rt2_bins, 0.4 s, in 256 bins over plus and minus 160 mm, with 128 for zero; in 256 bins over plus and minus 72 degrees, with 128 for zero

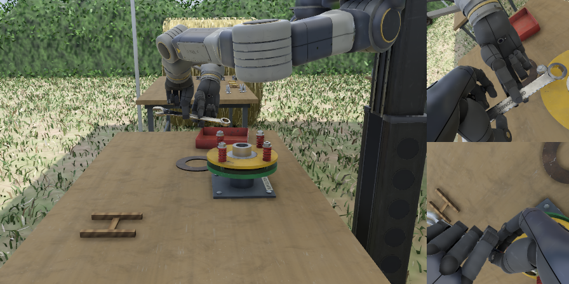R 430 -4 207, 5 96 -27, 24 -27 -93, 2, tips 14 37 125, 21 53 125, 4 55 125, -9 38 59, -21 38 55. L 463 0 208, -1 -7 -100, 0 100 -7, 17, tips 17 -24 107, 17 -70 108, 6 -43 71, -10 -41 62, -22 -39 56. Base. Camera 421 985 424, -3 -96 -28, -100 3 -1

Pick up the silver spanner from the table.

0 128 128 128 128 128 128 255 128 128 128 128 128 128 128 128 128 128 128 128 128 128 128 128 128 137 128 128 128 209 128 128 128 128 128 128 128 129 129 128 128 130 128 128 129 128 128 128
